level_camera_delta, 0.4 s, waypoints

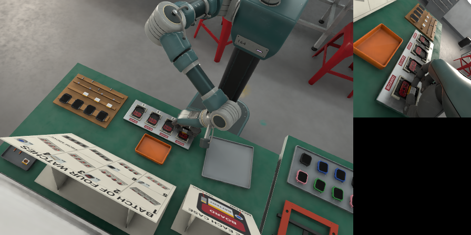R 102 810 387, 1 100 0, -89 1 46, 7, tips 17 31 107, 18 62 109, 6 45 63, -10 43 56, -22 42 51. Base. Camera 827, 8 87 48, 100 -9 0

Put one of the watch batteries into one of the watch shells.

R500499501501500500493t500506496i501493497m500500500r500499500l501499501 B500500500
